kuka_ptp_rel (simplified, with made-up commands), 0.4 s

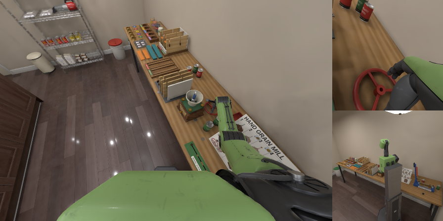R joints 29 18 50 -46 25, 615 -384 67, -1 -2 -100, 87 -50 0, 96, tips 15 -12 123, 24 106 124, 7 106 126, -10 40 66. Torso joints 922. Base. Head 0 58. Camera 118 0 803, 53 0 -85, 0 -100 0

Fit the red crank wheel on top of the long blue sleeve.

PTP_REL {A1 5.23, A2 -1.07, A3 -17.84, A4 13.44, A5 -3.82}
